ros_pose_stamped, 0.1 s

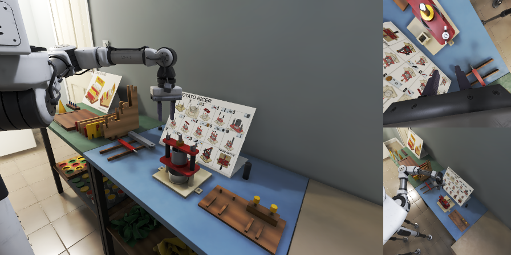R 642 -94 213, 0 0 -100, -75 66 0, 38. Base. Camera 66 -458 456, 85 37 -38, 42 -91 6
pose: {position: {x: 0.6425, y: -0.0943, z: 0.2130}, orientation: {x: 0.411, y: -0.911, z: -0.001, w: 0.002}}
gripper: {position: 0.0381}
base: {forward: 0.0000, left: 0.0000, turn_left: 0.000}

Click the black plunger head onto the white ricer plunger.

pose: {position: {x: 0.6737, y: -0.0694, z: 0.2100}, orientation: {x: 0.538, y: -0.843, z: 0.000, w: 0.002}}
